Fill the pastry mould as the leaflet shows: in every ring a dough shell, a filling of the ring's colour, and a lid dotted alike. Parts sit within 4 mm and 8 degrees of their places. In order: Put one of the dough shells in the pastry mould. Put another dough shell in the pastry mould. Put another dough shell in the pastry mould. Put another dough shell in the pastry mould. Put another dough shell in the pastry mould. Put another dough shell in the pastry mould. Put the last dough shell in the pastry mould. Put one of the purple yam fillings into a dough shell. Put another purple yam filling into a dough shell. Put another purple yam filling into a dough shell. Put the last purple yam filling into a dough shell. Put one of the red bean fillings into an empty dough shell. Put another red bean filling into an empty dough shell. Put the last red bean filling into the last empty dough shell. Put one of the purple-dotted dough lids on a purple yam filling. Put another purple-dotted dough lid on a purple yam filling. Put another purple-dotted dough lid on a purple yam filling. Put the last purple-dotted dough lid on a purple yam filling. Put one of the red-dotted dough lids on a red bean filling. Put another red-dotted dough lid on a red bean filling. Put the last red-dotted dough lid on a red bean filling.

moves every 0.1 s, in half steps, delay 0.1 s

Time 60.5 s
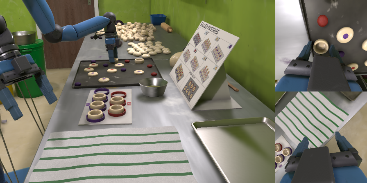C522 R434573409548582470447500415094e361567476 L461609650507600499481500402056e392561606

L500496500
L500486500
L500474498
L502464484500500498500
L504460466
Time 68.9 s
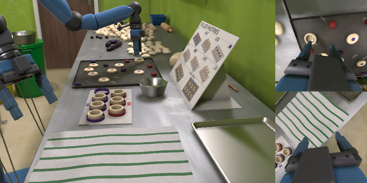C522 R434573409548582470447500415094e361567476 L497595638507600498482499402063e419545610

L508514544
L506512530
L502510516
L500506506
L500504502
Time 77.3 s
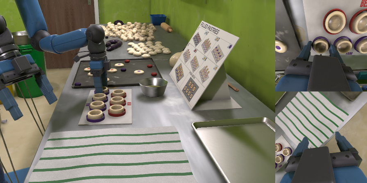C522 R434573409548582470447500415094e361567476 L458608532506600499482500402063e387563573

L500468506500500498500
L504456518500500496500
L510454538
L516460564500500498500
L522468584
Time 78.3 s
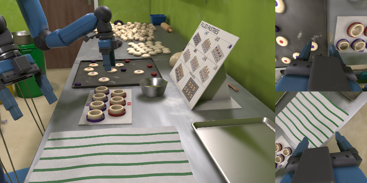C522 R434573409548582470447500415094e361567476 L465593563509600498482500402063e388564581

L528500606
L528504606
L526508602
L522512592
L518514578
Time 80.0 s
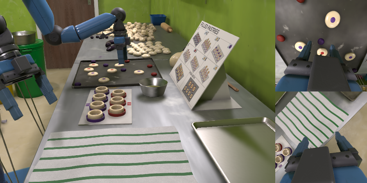C522 R434573409548582470447500415094e361567476 L477599608508600499482500402063e397561594

L500524500
L500536500
L500542500502500500500
L500536500
L500524500
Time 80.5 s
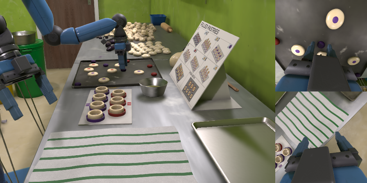C522 R434573409548582470447500415094e361567476 L477608608507600499482500402043e396561593

L498514500
L498510500
hold
hold
hold
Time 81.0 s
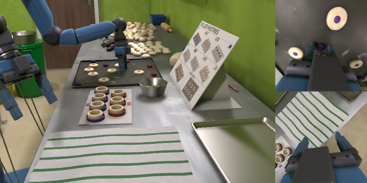C522 R434573409548582470447500415094e361567476 L477611608507600499482501402043e395562593

L500500500500500500483
hold
hold
L500498500
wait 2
L500494500
L500482500
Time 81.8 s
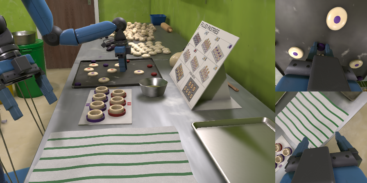C522 R434573409548582470447500415094e361567476 L477611608507600499482501402028e395562593

L498468492
L498458480
L494458460
L492462436
L488468416
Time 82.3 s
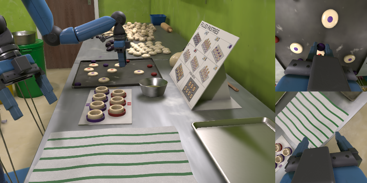C522 R434572409548582470447500415094e361567476 L476602603507600499482501402028e395562592

L486474404
L486478400
L486482398
L486486396
L486490396
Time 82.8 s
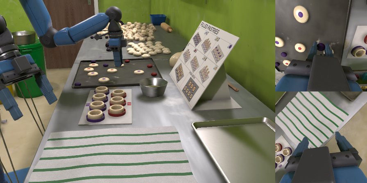C522 R434573409548582470447500415094e361567476 L472595574507600500482501402028e393562583

L488490396
L488490396
L486492396
L484496396
L486496394
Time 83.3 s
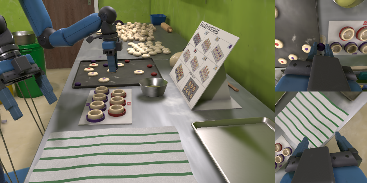C522 R434573409548582470447500415094e361567476 L468593545507600500482501402028e395561573

L488496394
L486498396
L486498396
L486498396
L486500396
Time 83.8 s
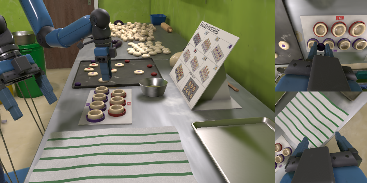C522 R434573409548582470447500415094e361567476 L464592519507600500482501402028e398557563

L486502396
L486504396
L488506402
L490506410
L490508424
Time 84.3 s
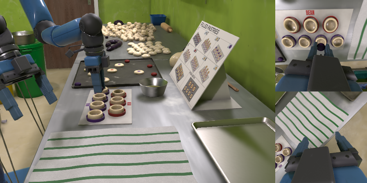C522 R434573409548582470447500415094e361567476 L460593490507600500482501402028e402549547

L492510440
L496510456
L496510470
L498508484
L500506492498500500500
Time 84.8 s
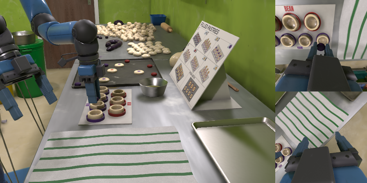C522 R434573409548582470447500415094e361567476 L458596475507600500482501402028e404541537

hold
hold
L500500500
hold
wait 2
L500508500
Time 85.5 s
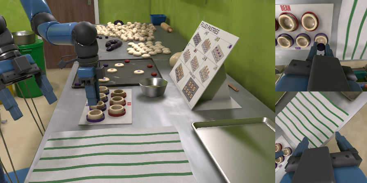C522 R434573409548582470447500415094e361567476 L458597473507600499482500402028e404540537

L500516500
L498524502
L498530500
L500526500
L500516500
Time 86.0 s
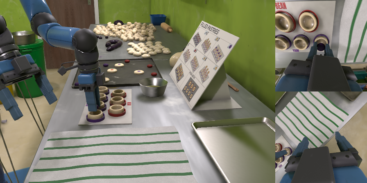C522 R434573409548582470447500415094e361567476 L458603473506600499482500402028e404540537

L500510500
L500508500
L500504500
hold
hold
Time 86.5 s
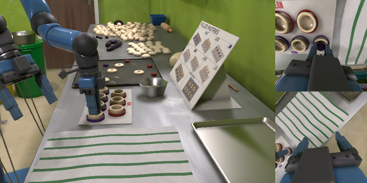C522 R434573409548582470447500415094e361567476 L458605473507600499482500402028e405540536

hold
L500498500500500500515
hold
hold
hold
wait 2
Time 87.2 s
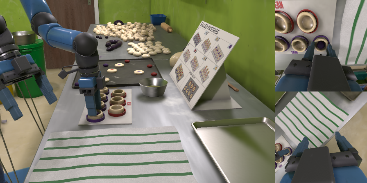C522 R434573409548582470447500415094e361567476 L458605473507600499482500402043e405540536

L500494502
L500482502500500498500
L500472514498500494500
L500468532498500492500
L498470556500500494500
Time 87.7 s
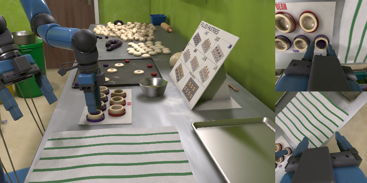C522 R434573409548582470447500415094e361567476 L458602475509600498482500402043e403542538

L498474578500500494500
L498480596
L496486606500500496500
L497488610
L497490612500500498500
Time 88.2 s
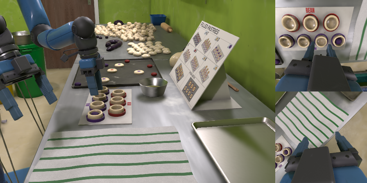C522 R434573409548582470447500415094e361567476 L458595500515599497482500402043e394557558

L497492612
L495494612502500498500
L495494612
L497496614
L497498614500500500500
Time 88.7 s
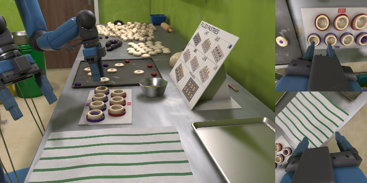C522 R434573409548582470447500415094e361567476 L456592530516599497482500402043e384564575

L495498612
L495498612
L497500612
L497500612
L495500612
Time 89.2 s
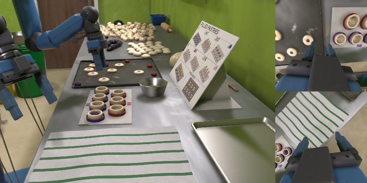C522 R434573409548582470447500415094e361567476 L455592561516599496482499402043e375567584

L495502612
L497504614502500502500
L497504614
L495506612502500502500
L495508612
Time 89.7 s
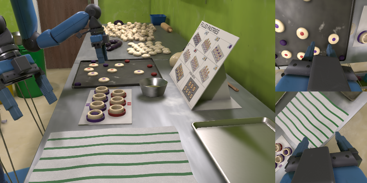C522 R434573409548582470447500415094e361567476 L454593592515599496482499402043e372567588

L497508612502500504500
L497510608
L494512598504500504500
L494512584504500504500
L496514568502500506500
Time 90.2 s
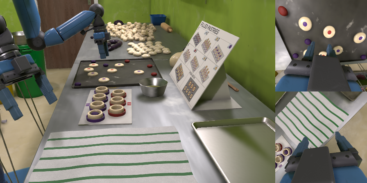C522 R434573409548582470447500415094e361567476 L453595618512599497481499402043e376566592

L498514550502500506500
L498514532502500506500
L498510518
L498506508502500502500
hold
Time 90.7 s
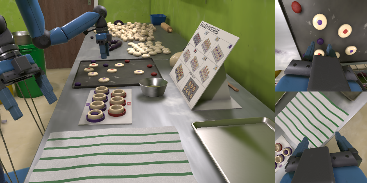C522 R434573409548582470447500415094e361567476 L452599630508600498481499402043e380565596

hold
L500500500
hold
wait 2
L500510500500500502500
L500524500
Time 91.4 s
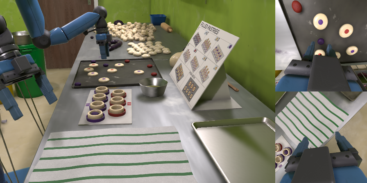C522 R434573409548582470447500415094e361567476 L452600631507600498481500402043e380565596

L500536500
L500542500
L498536500
L498524500
L500514500
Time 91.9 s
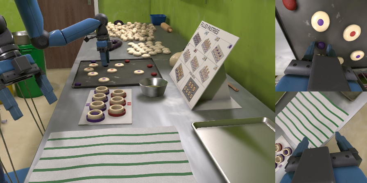C522 R434573409548582470447500415094e361567476 L452610631506600498481499402043e379566595

L500508500
L500504500
hold
hold
L500500500500500500483
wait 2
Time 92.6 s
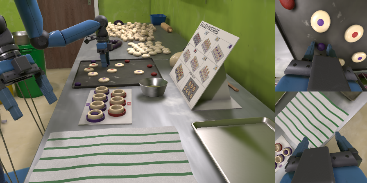C522 R434573409548582470447500415094e361567476 L452611631506600498481500402043e378566595

hold
hold
hold
L500496500
L500486500
L500476498500500498500
